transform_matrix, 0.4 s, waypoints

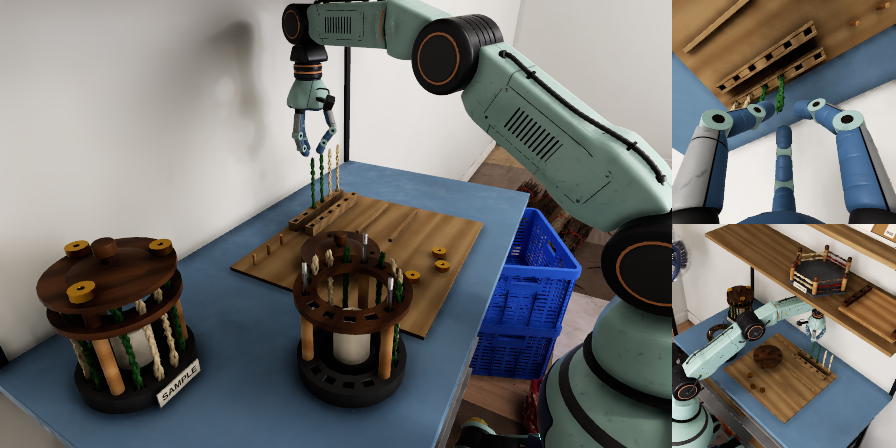R 600 -186 983, 0 0 -100, 86 50 0, 23, tips 0 -19 147, 17 10 147, -17 10 147. Base. Camera 103 558 1258, 44 -77 -47, -87 -50 0
matrix: -0.505 0.863 -0.002 0.600 0.863 0.505 -0.001 -0.186 0.000 -0.002 -1.000 0.983; gripper: 0.023; thumb: 0.000 -0.019 0.147; index: 0.017 0.010 0.147; middle: -0.017 0.010 0.147
base: 0.000 0.000 0.000

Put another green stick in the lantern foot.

matrix: -0.501 0.866 0.003 0.600 0.866 0.501 0.002 -0.184 0.001 0.004 -1.000 0.959; thumb: 0.000 -0.020 0.147
base: 0.000 0.000 -0.001
